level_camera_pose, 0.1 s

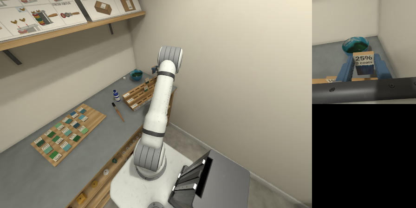R -12 513 866, -69 35 63, 68 1 74, 39. Base. Camera 1574, 0 76 65, 100 0 0
R497628466431535563568501574039 B500500500

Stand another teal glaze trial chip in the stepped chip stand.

R502637470434534568572499570030
